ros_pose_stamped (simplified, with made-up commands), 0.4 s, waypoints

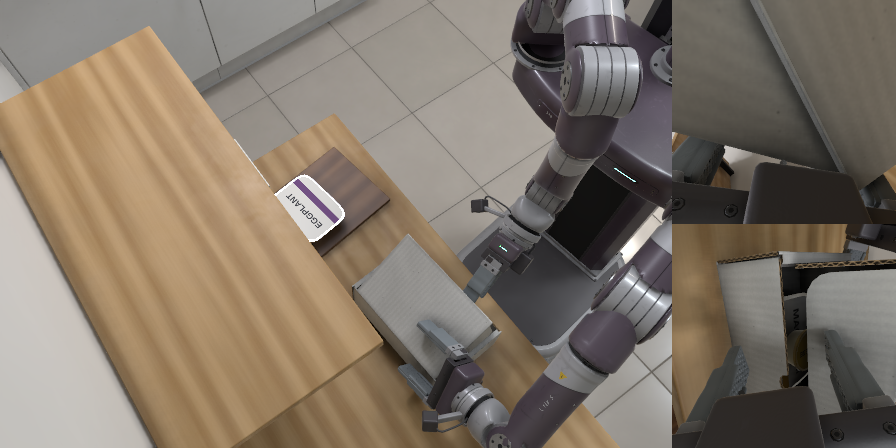R 437 25 93, 78 9 -62, 62 8 78, 69. L 588 32 99, -6 -94 -34, 63 23 -74, 88. Base. Camera 841 193 1194, -25 -36 -90, -75 66 -5
right_pose: {position: {x: 0.4365, y: 0.0250, z: 0.0929}, orientation: {x: 0.595, y: 0.676, z: 0.323, w: 0.291}}
right_gripper: {position: 0.0693}
left_pose: {position: {x: 0.5877, y: 0.0316, z: 0.0994}, orientation: {x: 0.290, y: 0.765, z: -0.549, w: 0.171}}
left_gripper: {position: 0.0883}
base: {forward: 0.0000, left: 0.0000, turn_left: 0.000}

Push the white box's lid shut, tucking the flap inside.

right_pose: {position: {x: 0.4129, y: 0.0235, z: 0.0914}, orientation: {x: 0.596, y: 0.676, z: 0.323, w: 0.290}}
right_gripper: {position: 0.0696}
left_pose: {position: {x: 0.5776, y: 0.0335, z: 0.0920}, orientation: {x: 0.373, y: 0.730, z: -0.527, w: 0.225}}
left_gripper: {position: 0.0882}
base: {forward: -0.0001, left: 0.0000, turn_left: 0.000}
